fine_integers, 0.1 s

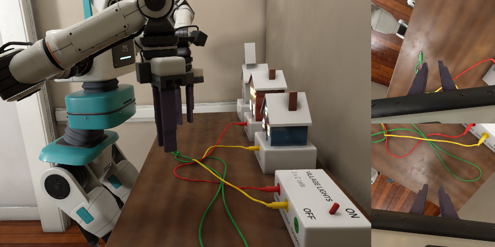R 418 -501 153, 0 0 -100, 54 -84 0, 29. L 374 -106 88, 0 0 -100, 77 64 0, 28. Base. Camera 569 -1042 352, -19 94 -28, 98 19 -5
41810,-50083,15288,30142,8821,24,2852,37417,-10566,8776,13287,28451,-41,2802,0,0,0

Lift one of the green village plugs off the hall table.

41751,-50110,15283,30152,8832,38,2852,37381,-10577,8774,13291,28448,-36,2802,-2,-5,-973
